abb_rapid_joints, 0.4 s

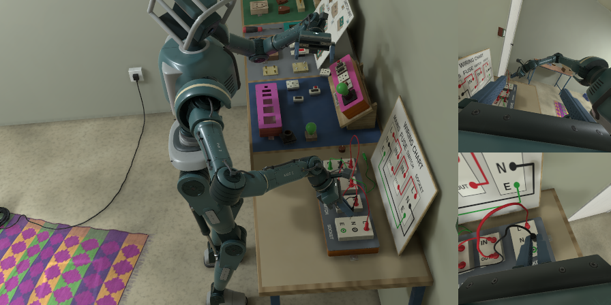R joints 69 80 -91 114 39 -56 55, 477 -429 971, 57 -22 -79, -10 -97 20, 10. L joints 42 30 -21 102 -59 75 -41, 431 59 1230, -15 -99 -7, -98 14 14, 110. Torso joints 486. Base. Camera 200 -1568 2320, -5 73 -68, 100 -2 -9
T_ROB_R: MoveAbsJ [68.6,80.3,-90.8,113.8,39.1,-55.6,55.4], vmax, fine, tool0;
T_ROB_R: g_MoveTo 9.9;
T_ROB_L: MoveAbsJ [41.9,30.3,-21.2,102.1,-59.0,74.9,-41.5], vmax, fine, tool0;
T_ROB_L: g_MoveTo 110.0;
Set_torso [486.5];
Set_base [0.0,0.0,0.0];

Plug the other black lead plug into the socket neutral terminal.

T_ROB_R: MoveAbsJ [61.6,77.3,-95.6,107.5,18.0,-40.8,82.9], vmax, fine, tool0;
T_ROB_R: g_MoveTo 0.3;
Set_base [0.1,0.0,0.0];
